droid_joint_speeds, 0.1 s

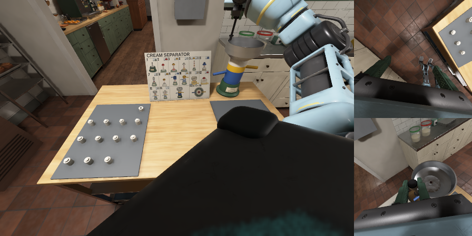R joints 137 70 -89 71 -138 88 53, 517 -733 1286, 35 -74 -57, -90 -44 1, 23. L joints 141 62 -103 92 105 -104 30, 472 410 1160, 0 0 -100, 0 -100 0, 110. Torso joints 460. Base. Head -40 48. Camera 141 -51 1375, 51 -43 -74, -64 -77 0

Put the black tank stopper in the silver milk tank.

[0.13, -0.12, 0.14, -0.90, -0.08, -0.34, -0.59, 0.85, 0.00, -0.01, 0.00, 0.00, 0.00, 0.00, 0.00, 0.00, -0.001, 0.000, 0.000, 0.00, 0.00, 0.00]
